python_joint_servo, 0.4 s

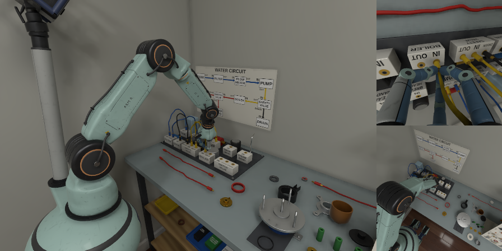R joints 3 32 101 35 33 -89, 539 47 85, 21 29 -93, 50 79 36, 2, tips 0 -11 144, 7 5 145, -5 5 146. Torso joints 274. Base. Camera -154 -593 590, 62 69 -38, 73 -68 -5
arm.servo_j([0.050, 0.555, 1.765, 0.608, 0.568, -1.547])
arm.gripper.move(0.002)
arm.move_thumb(0.000, -0.011, 0.144)
arm.move_index(0.007, 0.005, 0.145)
arm.move_middle(-0.005, 0.005, 0.146)
torso.move(0.274)
base.move(0.000, 0.000, 0.000)

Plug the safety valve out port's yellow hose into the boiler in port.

arm.servo_j([0.040, 0.577, 1.750, 0.602, 0.560, -1.535])
arm.gripper.move(0.011)
arm.move_thumb(0.000, 0.002, 0.137)
arm.move_index(-0.018, -0.010, 0.128)
arm.move_middle(0.017, -0.009, 0.128)
